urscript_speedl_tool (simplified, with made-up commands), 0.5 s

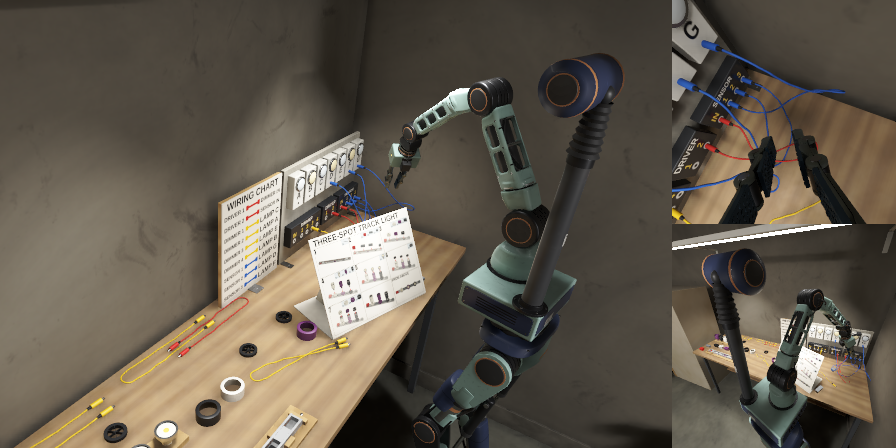R 292 779 1792, -9 89 46, 99 2 16, 24. Base. Camera 1036, 5 48 88, 99 -10 0

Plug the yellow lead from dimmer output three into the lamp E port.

speedl(in_tool([-0.089, -0.009, -0.019, -0.38, -0.19, 0.83]), a=5)
rq_move(210)
set_base([0.000, 0.000, 0.000])
